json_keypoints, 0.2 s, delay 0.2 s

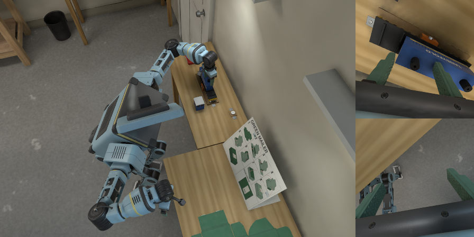R 349 -421 200, 0 0 -100, 0 -100 0, 110. L 432 439 124, 1 0 -100, -64 77 0, 68. Base. Camera 535 -773 1645, -14 50 -86, 98 20 -4
{"right": {"points": [348.8, -421.2, 319.9, 348.9, -356.2, 199.9, 348.8, -486.2, 199.9]}, "left": {"points": [431.3, 438.2, 244.2, 404.1, 472.5, 124.1, 460.6, 404.7, 124.3]}, "base": [0.0, 0.0, 0.000]}

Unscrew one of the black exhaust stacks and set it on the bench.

{"right": {"points": [348.9, -421.4, 319.7, 348.9, -356.4, 199.7, 348.9, -486.4, 199.7]}, "left": {"points": [431.3, 438.2, 240.2, 404.1, 472.5, 120.1, 460.6, 404.7, 120.3]}, "base": [0.0, 0.1, 0.000]}
